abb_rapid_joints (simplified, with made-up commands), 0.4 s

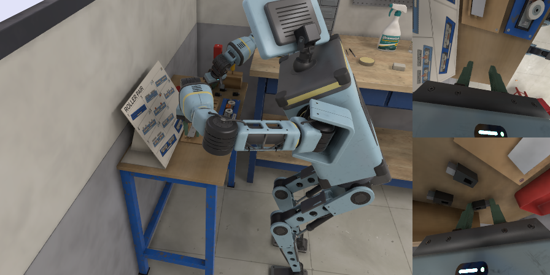R joints 135 59 -120 107 -119 73 101, 562 -408 18, 35 -34 -88, 71 71 1, 36. L joints 133 32 -96 98 -80 89 -24, 523 135 116, 0 0 -100, -100 0 0, 37. Torso joints 341. Base. Camera 243 1217 951, 16 -78 -61, -98 -21 1
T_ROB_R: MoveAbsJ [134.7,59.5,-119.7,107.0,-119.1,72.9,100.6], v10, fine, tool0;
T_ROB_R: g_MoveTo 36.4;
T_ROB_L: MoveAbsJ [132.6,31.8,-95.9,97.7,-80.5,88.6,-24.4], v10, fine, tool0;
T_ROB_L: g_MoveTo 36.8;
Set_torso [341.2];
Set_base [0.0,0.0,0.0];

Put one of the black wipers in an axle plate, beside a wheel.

T_ROB_R: MoveAbsJ [137.3,60.1,-117.8,108.3,-116.6,76.2,98.9], v80, fine, tool0;
T_ROB_R: g_MoveTo 28.8;
T_ROB_L: MoveAbsJ [132.1,32.6,-96.2,97.2,-81.1,88.5,-25.7], v30, fine, tool0;
Set_base [0.1,-0.2,0.0];
